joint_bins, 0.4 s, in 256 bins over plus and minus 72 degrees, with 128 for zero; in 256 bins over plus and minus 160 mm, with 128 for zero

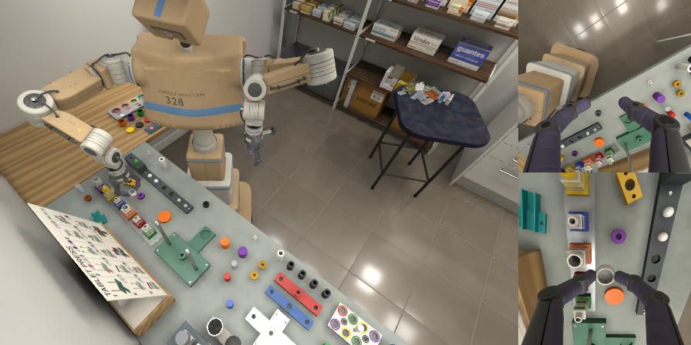R joints 94 38 -115 114 -68 -6 24, 333 -268 128, -1 0 -100, -76 65 1, 22, tips 0 -18 146, 0 20 146. L joints 130 38 -113 135 -70 23 27, 286 245 302, 1 0 -100, 93 36 1, 37, tips 0 27 146, 0 -27 147. Torso joints 613. Base. Camera 944 227 1081, -60 4 -80, 2 100 4

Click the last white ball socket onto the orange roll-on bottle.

125 129 126 107 133 133 107 15 128 128 128 128 128 128 128 128 128 128 128 128 128 76 128 128 128 128 128 128 128 128 128 128
